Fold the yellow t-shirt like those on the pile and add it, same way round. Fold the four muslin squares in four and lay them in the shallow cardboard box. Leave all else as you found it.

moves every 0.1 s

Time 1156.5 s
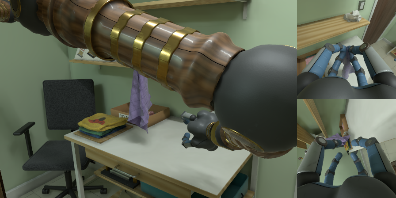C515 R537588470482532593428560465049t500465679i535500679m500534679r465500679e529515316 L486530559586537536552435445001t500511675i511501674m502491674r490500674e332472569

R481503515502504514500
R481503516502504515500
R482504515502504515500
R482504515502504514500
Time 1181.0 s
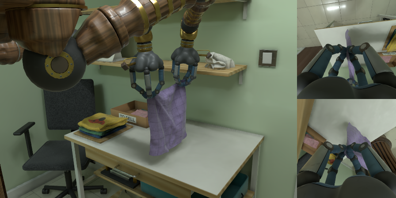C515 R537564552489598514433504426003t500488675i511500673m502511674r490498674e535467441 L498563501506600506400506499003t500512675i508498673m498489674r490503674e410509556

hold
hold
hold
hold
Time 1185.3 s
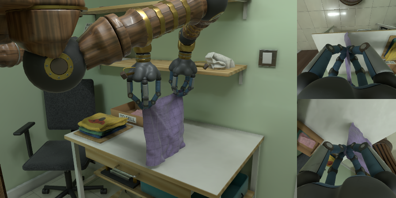C515 R534578553488598515436504423003t500488675i510500673m502511674r490498674e540479441 L492575499500600500400500493003t500512675i508498673m498489674r490503674e408517557

R488513507501500501500 L488513508
R488512508502500501500 L487512508
R488512508502499501500 L487512508
R487512508501498501500 L488512508
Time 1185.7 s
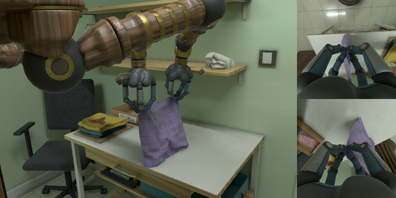C515 R529584557486598517437504422003t500488675i510500673m502511674r490498674e540484444 L487580503500600500400500493003t500512675i508498673m498489674r490503674e402521560

R487511509502498502500 L488512509
R487510509502497502500 L487511509501500501500
R488510508502497501500 L487511509
R487510509502497501500 L487510509501500501500
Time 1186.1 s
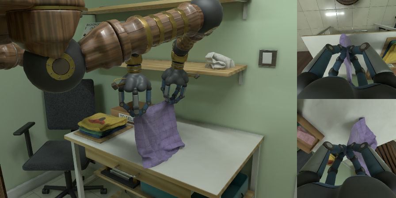C515 R523589561483597519440505420003t500488675i511500673m502511674r490498674e539489447 L482586507499600501400499493003t500512675i508498673m498489674r490503674e396524562

R486510509502497502500 L486510509e487503505
R486510509502497502500 L487510509500500501500
R488510508502497501500 L487510510500499501500
R488511508502497501500 L487510509501499501500
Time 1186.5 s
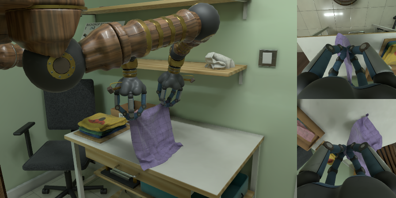C515 R518594565479596520444505417003t500488675i511500673m502511674r490498674e538494451 L476591512498600501400498492003t500512675i508498673m498489674r490503674e390526564

R487511509503497502500 L487511509501500501500
R487511508503496502500 L487511508501500501500
R488511508503494501500 L488511508501500501500
R488510509504493500500 L488511509501500501500
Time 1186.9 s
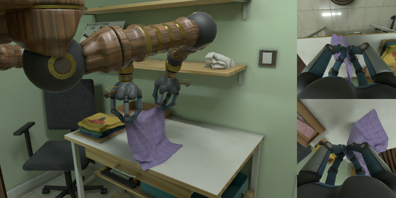C515 R512599570475594522451507413003t500488675i511500673m502511674r490498674e537500453 L471596516496600503400497492003t500512675i508498673m498489674r490503674e384529565

R487511508504493501500 L488511509501500501500
R487511508504493501500 L488511508501500502500e490502503
R488511508504493501500 L488511507
R489511508504493501500 L488511508501500501500
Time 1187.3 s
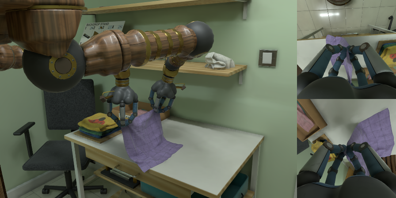C515 R507604574471593525460512409003t500488675i511500674m502511674r490498674e536507456 L466601520494600504400495493003t500512675i508498673m498489674r490503674e379530567

R488511507504493501500 L488511509502500501500
R488511508504493501500 L488512508
R489511508504493501500 L488512508501500502500
R489510507503494500500 L490510507
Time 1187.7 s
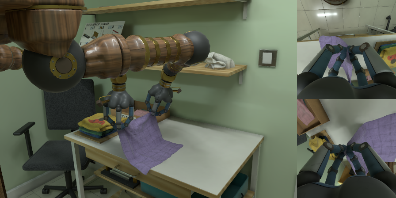C515 R501610578467591526470516406003t500488675i511500674m502511674r490498674e534514459 L461607524492600505401493493003t500512675i508498673m498489674r490503674e374533567

R491509505503495500500 L491508506501499501500
R493506503503496500500 L493506504
R495504502502497500500 L495504502
hold
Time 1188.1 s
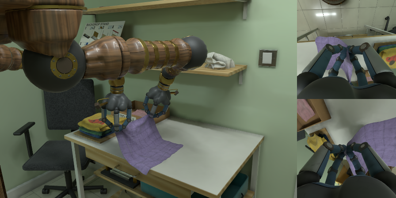C515 R499613579465590527475519405003t500488675i511500674m502511674r490498674e532518460 L458609526492599506401492492003t500512675i508498673m498489674r490503674e371534568

hold
hold
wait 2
L500500499
hold
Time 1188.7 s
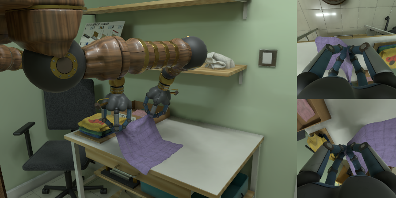C515 R499613579465590527475519405003t500488675i511500674m502511674r490498674e532518461 L458610526492599506401492492003t500512675i508498673m498489674r490503674e371534568

R500499498
L500499498
hold
L500499499
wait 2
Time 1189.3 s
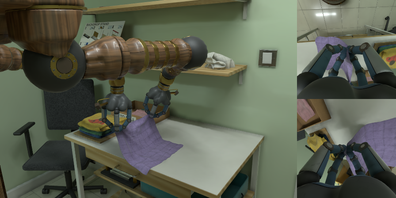C515 R499613579465590527475519405003t500488675i511500674m502511674r490498674e532518460 L458610526492599506401492492003t500512675i508498673m498489674r490503674e371534568

hold
R502501498500498500500 L501502498501500501500e506498499
R505503496501497501500 L503505496e510499498
R508506495502496501500 L506509494501501501500
